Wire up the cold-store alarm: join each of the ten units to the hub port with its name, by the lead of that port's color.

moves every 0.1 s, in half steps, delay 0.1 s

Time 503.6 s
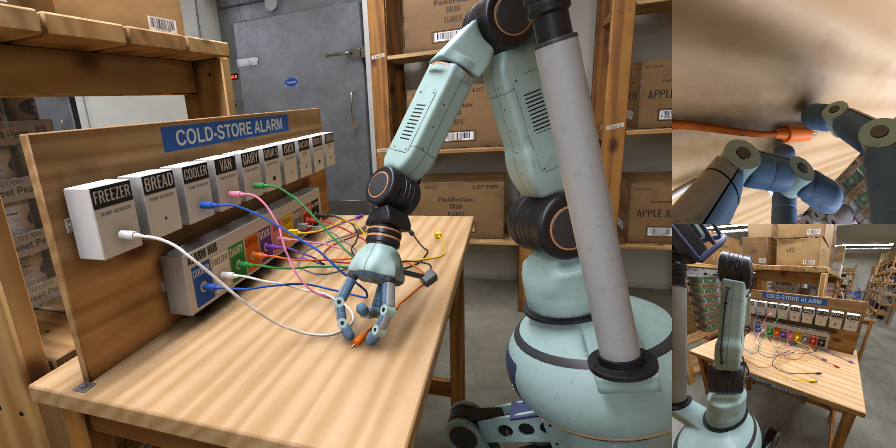C514 R503587411471582450459442430033t500528603i520512647m481511647e574468459

Ri492495500m508495500
Ri483490492m517490491
Ri483490491m517490491
Ri483490490m517490490
Ri483492489m517493489
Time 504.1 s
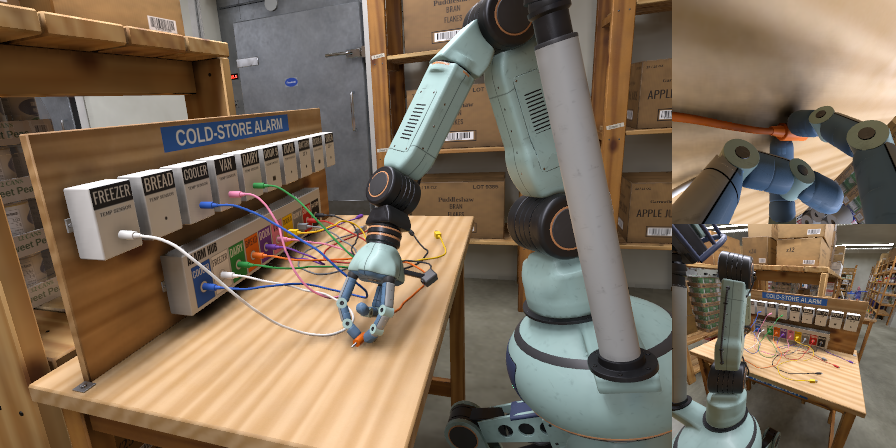C514 R503587411470581450459442430019t500528603i512505644m489504643e574468459

Ri482494489m518495489
hold
Ri482497490
hold
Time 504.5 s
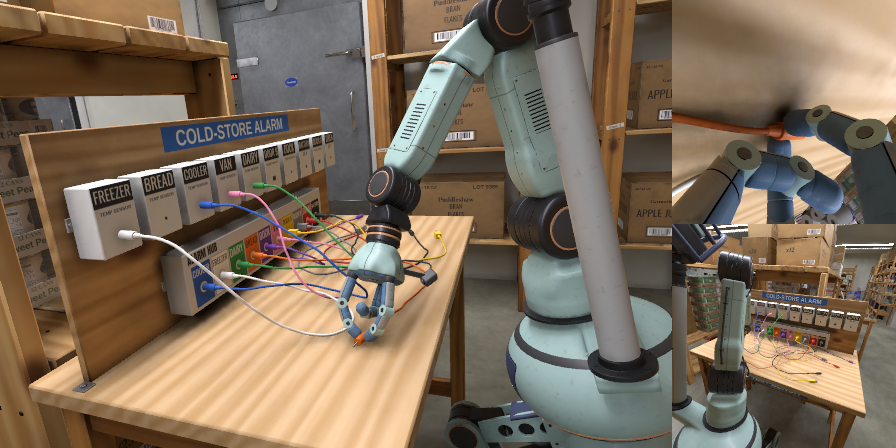C514 R503587411470581450459442430018t500528603i511502643m489502643e574468459

hold
hold
R497486502
R492468503
R486444504
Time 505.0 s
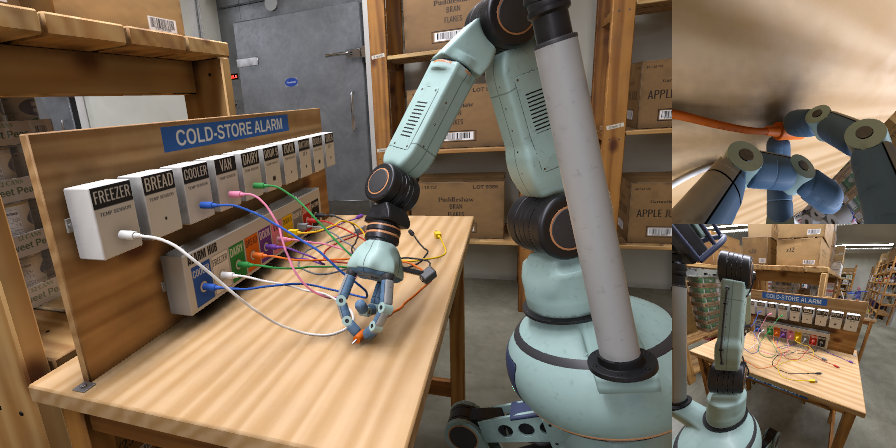C514 R502585412470582450459442430018t500528603i511502643m489501643e575468459

R477426505
R469420508500506500500
R466420510500516500500
R463426509500522500500
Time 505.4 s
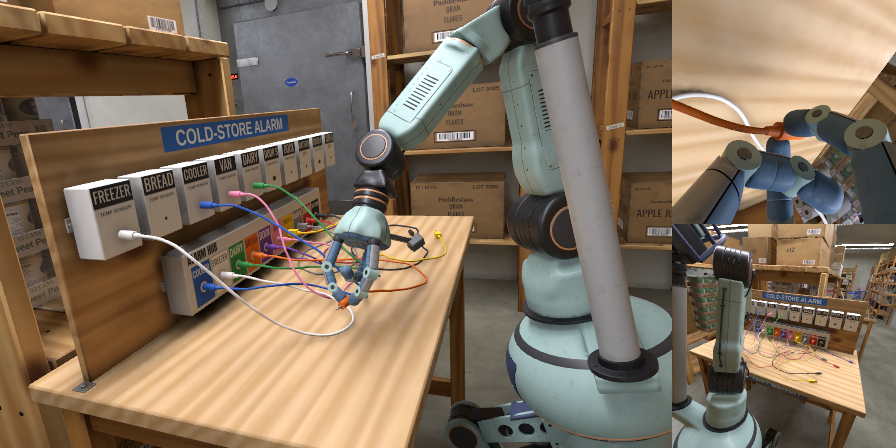C514 R497569413469582451456442431018t500528603i511502643m489501643e584467461

R462430507500528500500
R460436508498530501500
R459438509498530501500
R454440510500530500500
